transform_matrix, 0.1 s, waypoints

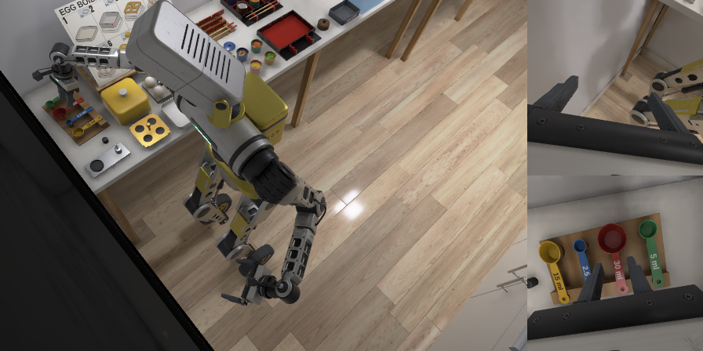R 316 -639 831, 30 3 -95, 13 -99 0, 37. L 227 287 804, 41 -71 -57, -87 -50 0, 110. Base. Camera 406 487 2070, -35 -30 -89, -77 64 9
right matrix: 0.946 0.127 0.298 0.316 0.123 -0.992 0.035 -0.639 0.300 0.004 -0.954 0.831; gripper: 0.037
left matrix: 0.285 -0.865 0.412 0.227 -0.497 -0.501 -0.708 0.287 0.820 -0.003 -0.573 0.804; gripper: 0.110
base: 0.000 0.000 0.000

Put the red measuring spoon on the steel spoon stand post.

right matrix: 0.943 0.132 0.304 0.317 0.127 -0.991 0.038 -0.640 0.306 0.003 -0.952 0.813
left matrix: 0.283 -0.864 0.417 0.227 -0.492 -0.504 -0.710 0.287 0.823 -0.005 -0.567 0.804
